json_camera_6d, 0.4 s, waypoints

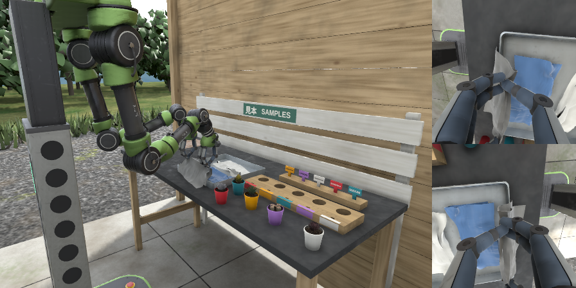R -38 96 1307, -7 98 20, -80 6 -60, 0, tips 0 -1 140, 12 2 143, -12 7 145. L -146 61 1448, -8 98 19, 80 -6 60, 0, tips 0 5 141, 12 -6 144, -12 -6 144. Base. Camera 1320, -1 -97 -25
{"right": {"position": [-0.038, 0.096, 1.307], "rotation": [0.599, 0.199, -0.776, -0.798, 0.063, -0.600], "gripper": 0.000, "thumb": [0.000, -0.001, 0.140], "index": [0.012, 0.002, 0.143], "middle": [-0.012, 0.007, 0.145]}, "left": {"position": [-0.146, 0.061, 1.448], "rotation": [-0.594, -0.201, 0.779, 0.801, -0.056, 0.597], "gripper": 0.000, "thumb": [0.000, 0.005, 0.141], "index": [0.012, -0.006, 0.144], "middle": [-0.012, -0.006, 0.144]}, "base": [0.000, 0.000, 0.000]}

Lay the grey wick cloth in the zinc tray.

{"right": {"position": [0.027, 0.124, 1.364], "rotation": [0.598, 0.194, -0.777, -0.721, -0.292, -0.628], "gripper": 0.000, "thumb": [0.000, 0.016, 0.129], "index": [0.012, -0.012, 0.135], "middle": [-0.012, -0.012, 0.135]}, "left": {"position": [-0.082, 0.089, 1.506], "rotation": [-0.593, -0.197, 0.780, 0.723, 0.296, 0.624], "gripper": 0.000, "thumb": [0.000, -0.015, 0.129], "index": [0.012, 0.011, 0.135], "middle": [-0.012, 0.012, 0.135]}, "base": [0.000, 0.000, 0.000]}
